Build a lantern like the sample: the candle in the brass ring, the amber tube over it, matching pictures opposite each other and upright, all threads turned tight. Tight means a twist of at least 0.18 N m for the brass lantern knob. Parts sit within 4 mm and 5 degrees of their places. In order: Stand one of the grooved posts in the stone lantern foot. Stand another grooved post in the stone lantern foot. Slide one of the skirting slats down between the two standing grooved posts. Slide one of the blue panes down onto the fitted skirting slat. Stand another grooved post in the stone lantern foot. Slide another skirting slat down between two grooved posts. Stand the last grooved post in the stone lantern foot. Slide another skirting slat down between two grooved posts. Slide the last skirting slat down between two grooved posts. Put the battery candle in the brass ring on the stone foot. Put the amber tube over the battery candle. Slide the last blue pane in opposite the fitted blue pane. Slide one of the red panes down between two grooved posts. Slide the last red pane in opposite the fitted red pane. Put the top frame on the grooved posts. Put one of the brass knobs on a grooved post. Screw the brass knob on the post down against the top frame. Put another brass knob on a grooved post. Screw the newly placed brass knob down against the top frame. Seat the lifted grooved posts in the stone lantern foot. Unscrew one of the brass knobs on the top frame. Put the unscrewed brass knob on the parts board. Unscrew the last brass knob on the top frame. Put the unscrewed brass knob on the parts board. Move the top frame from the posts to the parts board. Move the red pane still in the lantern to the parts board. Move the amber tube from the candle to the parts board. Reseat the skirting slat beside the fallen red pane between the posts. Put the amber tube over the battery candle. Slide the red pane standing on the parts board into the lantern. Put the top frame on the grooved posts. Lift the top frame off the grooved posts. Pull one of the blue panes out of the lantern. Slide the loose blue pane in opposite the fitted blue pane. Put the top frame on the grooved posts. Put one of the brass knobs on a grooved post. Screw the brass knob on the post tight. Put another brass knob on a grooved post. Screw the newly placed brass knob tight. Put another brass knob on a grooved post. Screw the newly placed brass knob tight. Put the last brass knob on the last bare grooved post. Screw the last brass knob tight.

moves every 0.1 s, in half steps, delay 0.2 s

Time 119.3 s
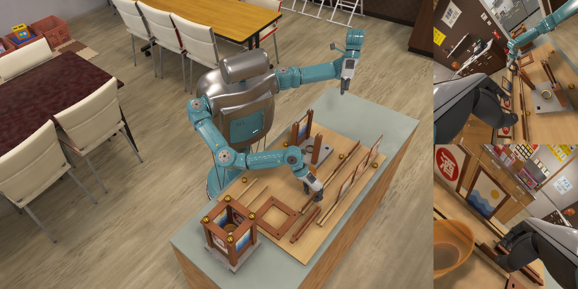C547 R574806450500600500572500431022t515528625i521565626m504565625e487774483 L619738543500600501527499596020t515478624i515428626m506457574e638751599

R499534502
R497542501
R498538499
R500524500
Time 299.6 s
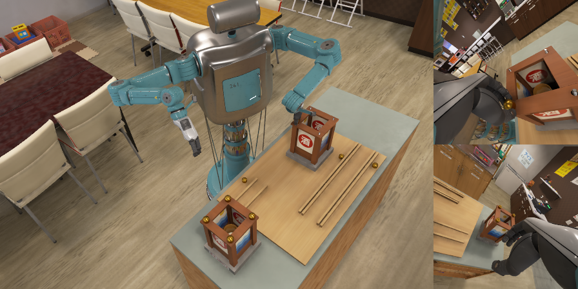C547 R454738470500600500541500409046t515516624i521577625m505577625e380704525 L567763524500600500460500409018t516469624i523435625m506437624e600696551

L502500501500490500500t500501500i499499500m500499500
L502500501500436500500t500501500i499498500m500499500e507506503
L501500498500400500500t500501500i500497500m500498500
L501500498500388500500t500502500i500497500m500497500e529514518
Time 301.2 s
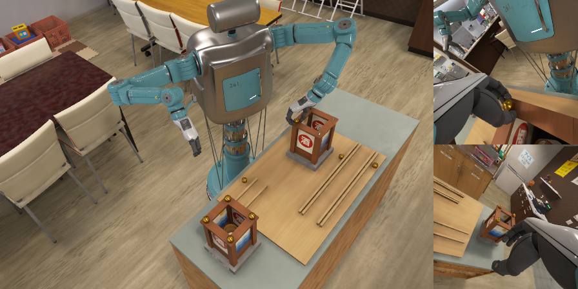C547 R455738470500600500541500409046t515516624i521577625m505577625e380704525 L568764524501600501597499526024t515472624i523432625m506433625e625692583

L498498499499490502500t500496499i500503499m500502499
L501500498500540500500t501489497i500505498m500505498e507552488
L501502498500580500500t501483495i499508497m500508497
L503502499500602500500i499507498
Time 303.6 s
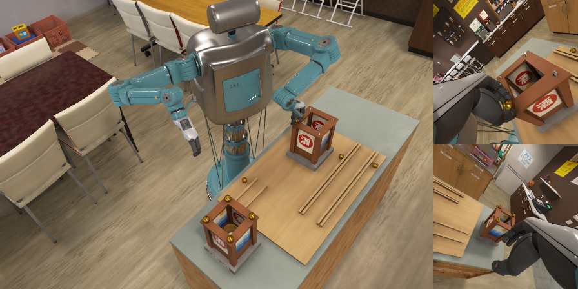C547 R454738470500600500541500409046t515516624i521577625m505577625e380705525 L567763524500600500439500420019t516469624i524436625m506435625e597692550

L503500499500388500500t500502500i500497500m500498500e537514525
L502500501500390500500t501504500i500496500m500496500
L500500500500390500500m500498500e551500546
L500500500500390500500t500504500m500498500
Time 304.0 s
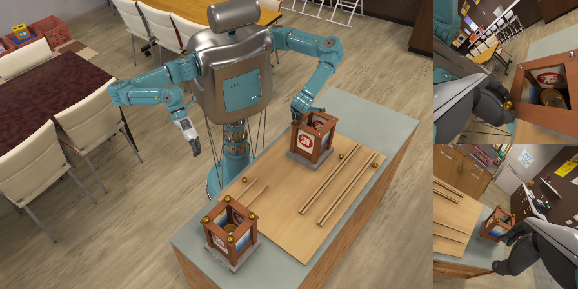C547 R454738470500600500541500409046t515516624i521577625m505577625e380705525 L567763524501600500513500401024t516472624i524433625m506433625e602695553

L502498501500390500500i500498500e560498566
L501500503500390500500t499502500e560492577
L501500503500388500500t499500501i500501501m500501501
L501500503499388502500t500496500i500501500m500501500e547482587
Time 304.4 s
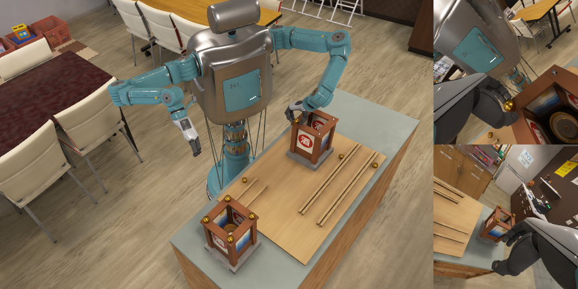C547 R454738470500600500541500409046t515516624i521577625m505577625e380705525 L567763524501600500581499442031t516476624i524430625m506430625e614695564

L501500503499392502500t500498500m500501500e541486587
L499498502500398500500t500495500i500505500m500505500
L500500500500404500500i500504500
L498498499499432502500t499496500m500504500
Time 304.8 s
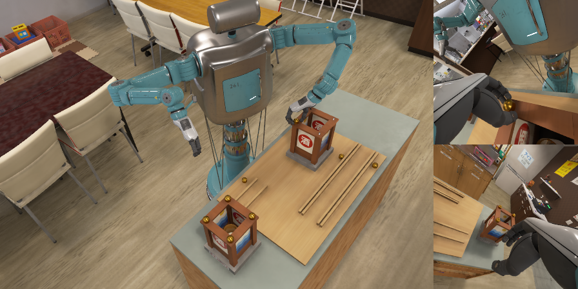C547 R454738470500600500541500409046t515516624i521577625m505577625e380705525 L568764524501600501598499519028t516474624i524431625m506431625e624692582

Li500501500m500501500
L498500499500522500500t501492498i500503499m500503499e510538497
L501502498501566498500t502486495i499506498m500506497
L503502499500594500500t501489497m500505498
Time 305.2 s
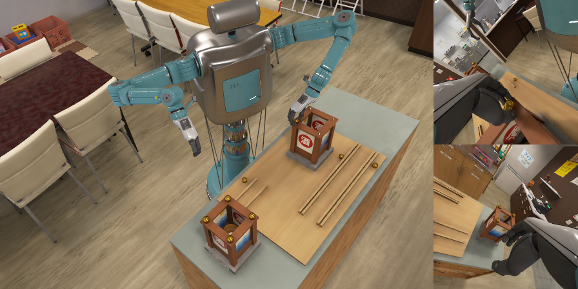C547 R454738470500600500541500409046t515516624i521577625m505577625e380705525 L567763524500600500585500553021t515471624i524434625m506435625e625687590

L498500499500608500500t500489497m500505498
L498500499500612500500t500488496i499507498m500506498
L498500499500612500500t500487496e453514413
L498500499500612500500
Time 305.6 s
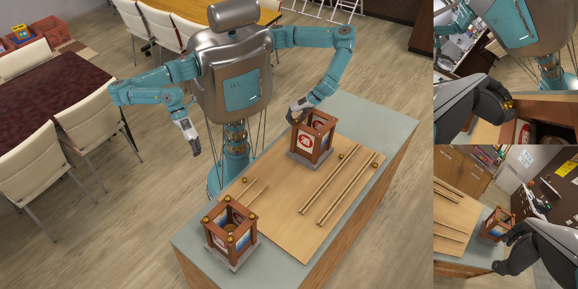C547 R454738470500600500541500409046t515516624i521577625m505577625e380704525 L567763524501600500599499486018t516469624i524435625m506436625e624698580

L499500497501612498500e439498420
L499500497501612498500e434484427
L500500500501612498500
L500500500499612497500e445484453
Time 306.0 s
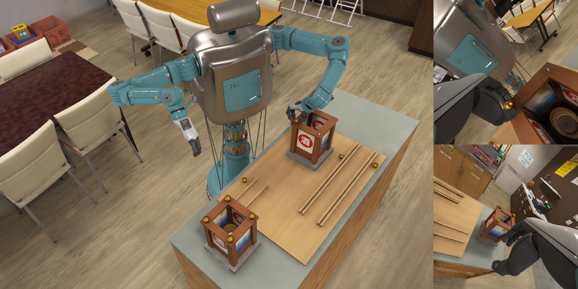C547 R455738470500600500541500409046t515516624i521577625m505577625e380705525 L567763524500600500558500418018t516468624i524435625m506436625e613700563

L500500500498612499500
L500500500498612499500e466486476
L500500500500610500500e470468484
L500500500501588498500t500493498i499504499m500503499e474458490
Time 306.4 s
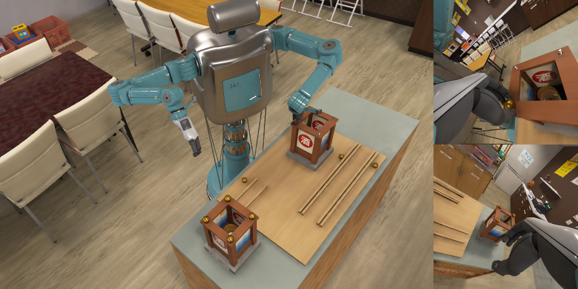C547 R454738470500600500541500409046t515516624i521577625m505577625e380705525 L567763524500600500479500402018t516468624i524435625m506436625e602697552

L499500502501544498500t500499500i500501500m500501500
L500500500500490500500t500501500i500499500m500499500
L501500498500436500500t500501500i500498500m500498500
L503500499500400500500t500502500i500497500m500497500e520516510
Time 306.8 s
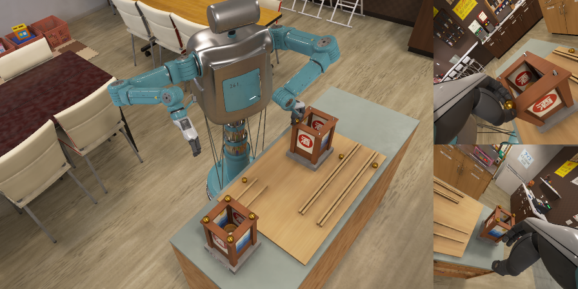C547 R454738470500600500541500409046t515516624i521577625m505577625e380705525 L567763524500600500436500423019t516469624i524435625m506436625e597692550

L502500501500388500500t500502500i500497500m500497500
L502500501500388500500t500504500i500497500m500497500e541508531
L502500501500390500500i500499500
L502500501500390500500t500504500i500499500m500498500e554502549
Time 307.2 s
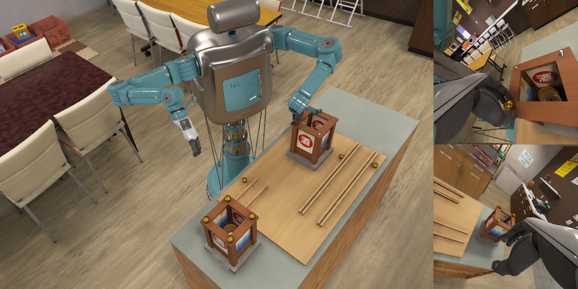C547 R454738470500600500541500409046t515516624i521577625m505577625e380704525 L567763524501600500501500400025t516472624i524432625m506432625e601695552

L500500500500390500500m500498500
L500498500500390500500t499502500i500499500e558494570
L502498501499390502500
Re500498500 L501500503497388501500t499499500e553484585
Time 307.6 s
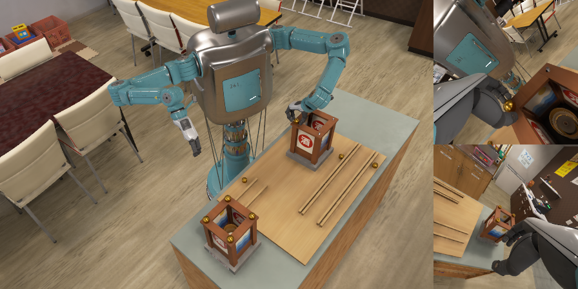C547 R454738470500600500541500409046t515516624i521577625m505577625e380705525 L567763524501600500574500432031t516476624i524430625m506430625e612696562

L501502503500388500500t500494499i499502500m500503499
L499500502500392500500t500496500i500503500m500504500
L499498502500400500500i500503501
L499498502499412502500t500498501i500503501m500503501
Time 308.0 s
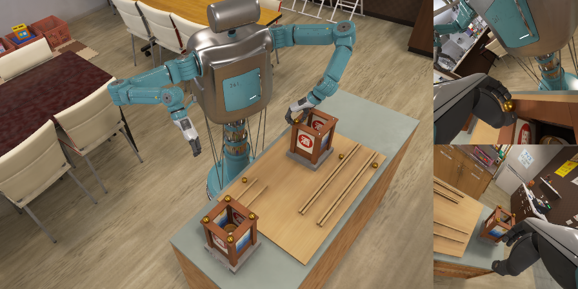C547 R454738470500600500541500409046t515516624i521577625m505577625e380704525 L568763524501600501600499508028t515473624i524431625m506431624e623693579

L498498499499448502500i500504500m500504500e504482527
L498500499499490502500t500496499i500503499m500502499
L501502498500542500500t501489497i499506498m500505498e510552491
L501500498500580500500t501483495i499507498m500507497
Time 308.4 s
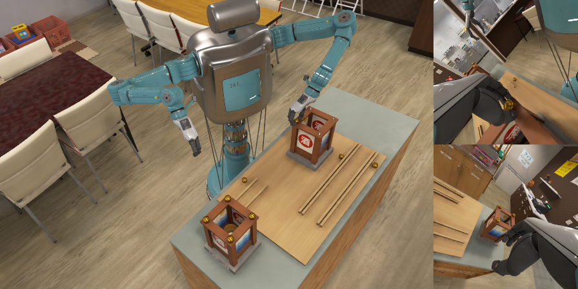C547 R454738470500600500541500409046t515516624i521577625m505577625e380704525 L567763524500600500584500554023t515472624i524434626m506434625e626687589

L500500500502602501500i499508498m500508498
L498500499500610500500t500486496
L499500497500612500500e457518412
L499500497500612500500
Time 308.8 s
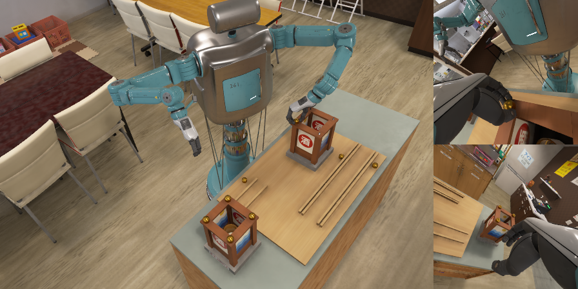C547 R455738470500600500541500409046t515516624i521577625m505577625e380704525 L568763524501600501600499499018t516469624i524436625m507436625e625697582

L498500499500612500500t500487496i499506498m499506497e442502417
L498500499501612498500t500488497m499506498
L498500499499612497500t500489497m499505498e436484432
L498500499499612497500i499505499m500505498
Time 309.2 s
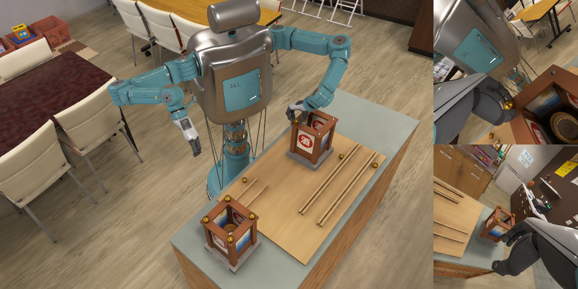C547 R455738470500600500541500409046t515516624i521577625m505577625e380704525 L567763524499600500567500426018t516469624i524436625m506436625e615700565

L500500500499612497500e448486456
L500500500499612497500t499489497e457482468
L500500500499612497500e462470476
L500500500499608497500t499491497m500504498e469460486
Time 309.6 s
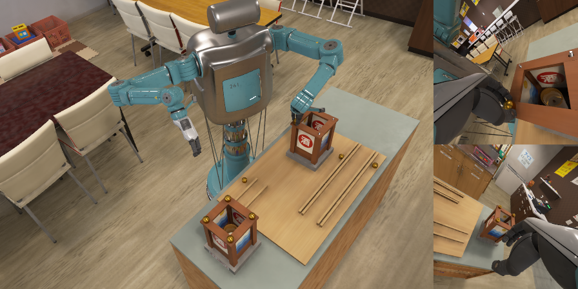C547 R454738470500600500541500409046t515516624i521577625m505577625e380705525 L567763524499600500492500400019t516469624i524436625m506436625e604698553

L500500500500574500500
L500500500500530500500m500504499
L502500501500506500500t499489497
Lt500487496i499506498m500506498
